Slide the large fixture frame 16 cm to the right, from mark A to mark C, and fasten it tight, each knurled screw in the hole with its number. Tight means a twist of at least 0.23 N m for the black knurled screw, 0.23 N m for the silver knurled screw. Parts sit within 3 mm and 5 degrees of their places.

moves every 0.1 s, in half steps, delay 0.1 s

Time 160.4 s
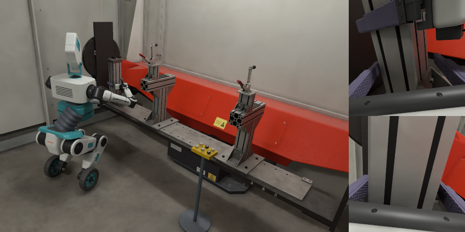C524 R357709903439501579579500561128e422714778 L364732889525498597597500475128e273738832

R581494536 L555494479
R579494535503520503500 L555494479
R581494536 L557494480
R581494536501520503500 L555494479500518500500
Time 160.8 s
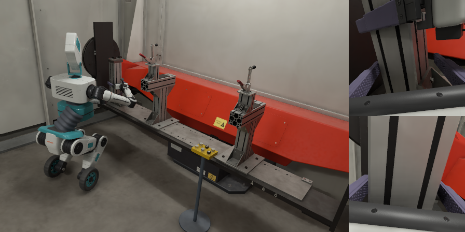C524 R358709903439500579579500561128e421714778 L365732890525498597597500475128e274737832

R579494535 L555494477
R578494533 L553494477
R578494533 L553494477
R580494533501520503500 L555494477
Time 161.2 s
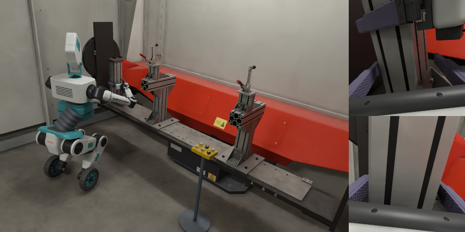C524 R359709904439501580580500561128e421714779 L366732891526498597597500474128e274737833

R580494533 L555494477500518500500
R580494533 L554494475
R578494533 L553494477
R580494533e507490498 L553494477503518499500
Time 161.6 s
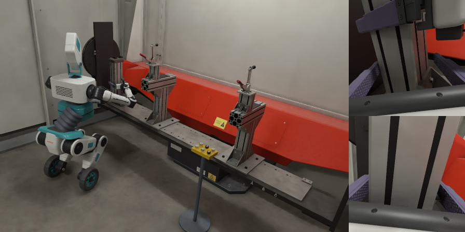C524 R360709905440501580580500560128e421714779 L367732891526499597597500474128e275737833

Re509488499 L554494475
hold
hold
L549494471500516500500
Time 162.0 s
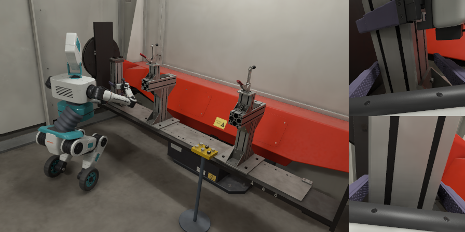C524 R361709906440501580580500560128e421714779 L367732892527498596596500473128e275737833

hold
hold
R535496515502508501500 L524496484500508500500
R505498506500500500500 L505498497500504500500
R496500501500494500500 L503500505500516500500e464492520
